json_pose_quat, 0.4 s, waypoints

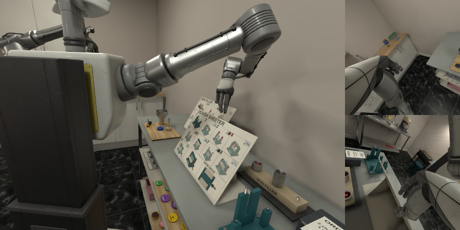R 250 -581 311, 0 -2 -100, -88 48 -1, 32, tips 15 26 134, 25 75 135, 7 74 135, -11 43 72. L 592 248 522, 0 0 -100, -100 0 0, 104, tips 9 10 133, 25 -112 135, 7 -113 135, -11 -113 131. Base. Camera -494 -376 491, 96 6 -29, 7 -100 4
{"right": {"position": [0.250, -0.581, 0.311], "rotation": [0.003, 0.511, -0.859, 0.007], "gripper": 0.032, "thumb": [0.015, 0.026, 0.134], "index": [0.025, 0.075, 0.135], "middle": [0.007, 0.074, 0.135], "ring": [-0.011, 0.043, 0.072]}, "left": {"position": [0.592, 0.248, 0.522], "rotation": [0.000, -0.707, 0.707, 0.002], "gripper": 0.104, "thumb": [0.009, 0.010, 0.133], "index": [0.025, -0.112, 0.135], "middle": [0.007, -0.113, 0.135], "ring": [-0.011, -0.113, 0.131]}, "base": [0.000, 0.000, 0.000]}

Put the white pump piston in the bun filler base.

{"right": {"position": [0.318, -0.501, 0.313], "rotation": [0.001, 0.466, -0.885, 0.002], "middle": [0.007, 0.075, 0.135]}, "left": {"rotation": [-0.001, -0.707, 0.707, 0.002]}}
